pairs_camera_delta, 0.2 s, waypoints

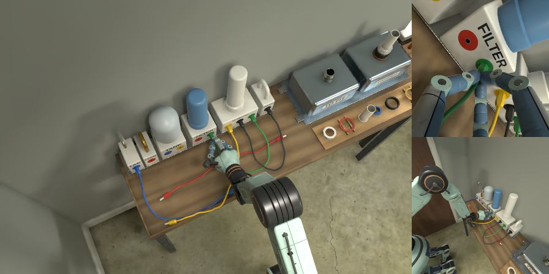R 33 18 1445, -40 -63 66, 70 -68 -23, 2, tips 0 -8 146, 6 4 144, -9 6 146. Base. Camera 1414, -1 -36 -93

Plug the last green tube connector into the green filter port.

position x=+1 y=+4 z=-1 rotation rx=+0.5 ry=-0.5 rz=+0.2 grip=-2 thumb thumb_x=+0 thumb_y=+6 thumb_z=-3 index index_x=-2 index_y=-1 index_z=-1 middle middle_x=+9 middle_y=-6 middle_z=-5 | base forward=+0 left=+0 turn_left=+0.0
